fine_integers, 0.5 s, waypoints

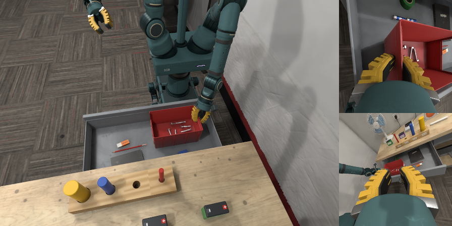R 245 -404 1187, 90 26 -34, 13 -92 -37, 22. L 558 -34 846, 47 -39 -80, -19 -92 34, 4. Camera 1029 -288 1635, -56 13 -82, 19 98 2
24506,-40431,118699,-22932,1431,-15188,2177,55841,-3389,84604,26558,-1372,7183,391

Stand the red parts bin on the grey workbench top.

24861,-40728,117829,-23119,1435,-15126,2011,55839,-3401,85461,26570,-1215,7198,0
